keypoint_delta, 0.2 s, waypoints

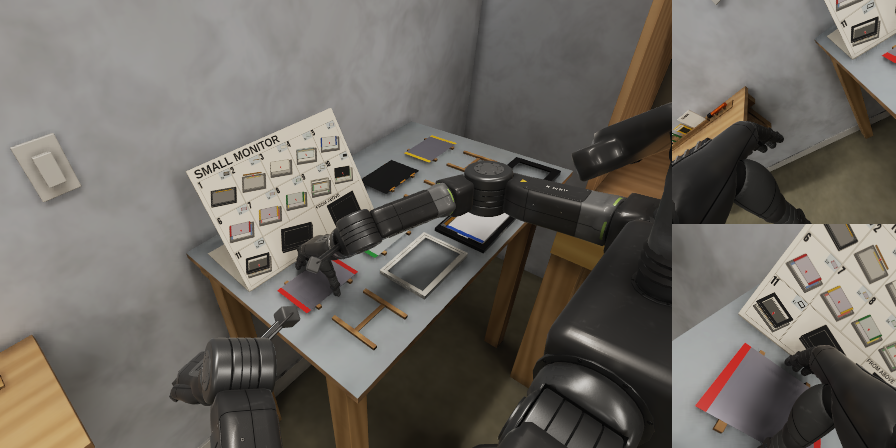R -88 687 678, -6 100 5, -71 -8 70, 96, tips 15 -13 122, 21 107 124, 4 108 124, -12 108 121, -28 105 102. L -213 603 341, 0 100 0, 82 0 -58, 96, tips 15 12 123, 21 -106 124, 4 -106 125, -13 -107 122, -28 -104 102. Base. Camera 706, -4 62 79, 100 7 0

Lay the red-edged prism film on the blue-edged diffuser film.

R500503499t500500500i500500500m500500500r500500500l500500500 L500500500500500500500500500t500500500i500500500m500500500r500500500 B500500500
